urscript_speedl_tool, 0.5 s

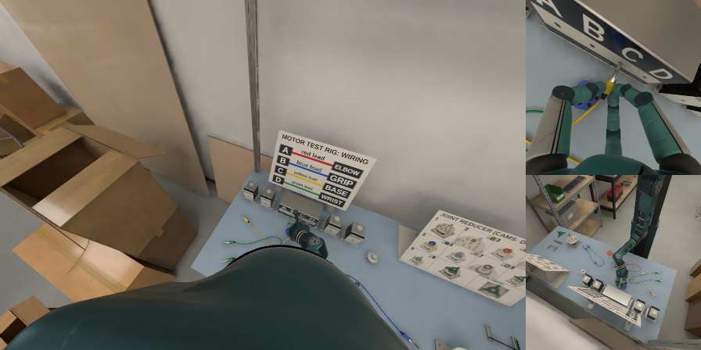R 187 865 307, 23 83 50, 91 0 -42, 6, tips 0 -22 151, 7 4 155, -4 2 153. Base. Camera 918, 0 81 59, 100 0 0

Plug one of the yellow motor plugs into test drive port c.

speedl(in_tool([0.036, 0.001, 0.024, 0.00, 0.00, 0.00]), a=5)
rq_move(225)
set_thumb([0.000, 0.002, -0.002])
set_index([-0.005, -0.002, -0.005])
set_middle([0.006, -0.002, -0.005])
set_base([0.000, 0.000, 0.000])
